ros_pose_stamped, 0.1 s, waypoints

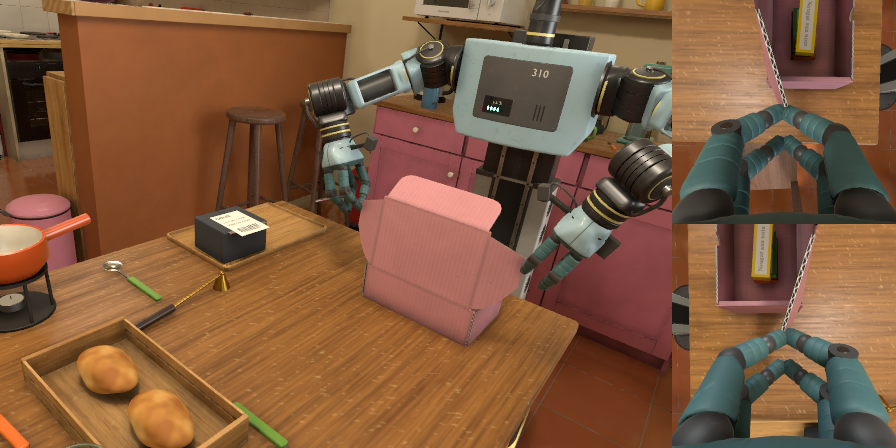R 498 -186 170, 4 42 -91, 100 -9 0, 0, tips 18 -2 129, 19 6 129, -19 5 130, -19 -5 129. L 532 189 169, -3 -42 -91, -100 8 -1, 0, tips 18 3 130, 19 -5 129, -19 -5 129, -19 5 130. Base. Camera 1305 266 521, -79 -47 -39, -55 83 10
right_pose: {position: {x: 0.4980, y: -0.1855, z: 0.1695}, orientation: {x: -0.720, y: -0.660, z: -0.160, w: 0.144}}
right_gripper: {position: 0.0000}
right_thumb: {thumb_x: 0.0179, thumb_y: -0.0017, thumb_z: 0.1287}
right_index: {index_x: 0.0186, index_y: 0.0058, index_z: 0.1290}
right_middle: {middle_x: -0.0186, middle_y: 0.0049, middle_z: 0.1295}
right_ring: {ring_x: -0.0186, ring_y: -0.0048, ring_z: 0.1295}
left_pose: {position: {x: 0.5323, y: 0.1885, z: 0.1692}, orientation: {x: 0.661, y: -0.719, z: 0.148, w: 0.156}}
left_gripper: {position: 0.0000}
left_thumb: {thumb_x: 0.0178, thumb_y: 0.0029, thumb_z: 0.1297}
left_index: {index_x: 0.0186, index_y: -0.0050, index_z: 0.1293}
left_middle: {middle_x: -0.0186, middle_y: -0.0051, middle_z: 0.1293}
left_ring: {ring_x: -0.0186, ring_y: 0.0051, ring_z: 0.1299}
base: {forward: 0.0000, left: 0.0000, turn_left: 0.000}

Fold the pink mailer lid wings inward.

right_pose: {position: {x: 0.4641, y: -0.1623, z: 0.1628}, orientation: {x: -0.715, y: -0.665, z: -0.160, w: 0.145}}
right_thumb: {thumb_x: 0.0183, thumb_y: 0.0229, thumb_z: 0.1112}
right_index: {index_x: 0.0186, index_y: -0.0319, index_z: 0.0981}
right_middle: {middle_x: -0.0186, middle_y: -0.0326, middle_z: 0.0979}
right_ring: {ring_x: -0.0186, ring_y: 0.0325, ring_z: 0.0978}
left_pose: {position: {x: 0.4951, y: 0.1731, z: 0.1628}, orientation: {x: 0.658, y: -0.722, z: 0.144, w: 0.158}}
left_thumb: {thumb_x: 0.0192, thumb_y: -0.0233, thumb_z: 0.1102}
left_index: {index_x: 0.0186, index_y: 0.0329, index_z: 0.0978}
left_middle: {middle_x: -0.0186, middle_y: 0.0320, middle_z: 0.0976}
left_ring: {ring_x: -0.0186, ring_y: -0.0332, ring_z: 0.0971}
base: {forward: 0.0002, left: 0.0007, turn_left: 0.000}
